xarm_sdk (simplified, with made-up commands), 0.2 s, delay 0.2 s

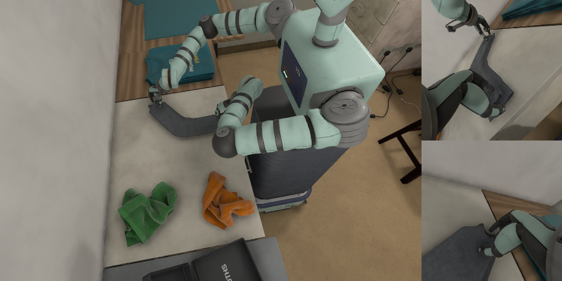R 605 -226 853, 16 13 -98, 65 -76 0, 22, tips 13 15 105, 13 64 106, 5 37 62. L 308 -85 854, 0 0 -100, -100 8 0, 22, tips 13 -15 104, 13 -64 105, 6 -36 62. Base. Camera 426 501 1648, -4 -51 -86, -98 17 -5
right.set_servo_cartesian([605.3, -226.0, 853.3, -180.0, -11.9, 40.2])
right.set_gripper_position(237)
right.move_thumb(12.7, 15.3, 104.7)
right.move_index(12.7, 63.9, 105.6)
right.move_middle(5.4, 36.8, 62.1)
left.set_servo_cartesian([307.6, -84.6, 853.7, -179.8, -0.3, -94.4])
left.set_gripper_position(236)
left.move_thumb(13.0, -15.0, 104.0)
left.move_index(12.8, -63.7, 105.1)
left.move_middle(5.6, -36.3, 62.2)
base.move(0.0, 0.0, 0.0)

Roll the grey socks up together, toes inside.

right.set_servo_cartesian([607.6, -228.9, 853.3, -180.0, -11.9, 40.2])
right.set_gripper_position(236)
right.move_thumb(13.1, 15.4, 104.8)
right.move_middle(5.4, 36.8, 62.2)
left.set_servo_cartesian([304.4, -84.5, 853.9, -179.8, -0.3, -94.4])
left.set_gripper_position(234)
left.move_thumb(13.2, -15.0, 104.1)
left.move_index(13.0, -63.7, 105.0)
left.move_middle(4.8, -36.2, 61.7)
base.move(-0.1, 0.0, 0.0)
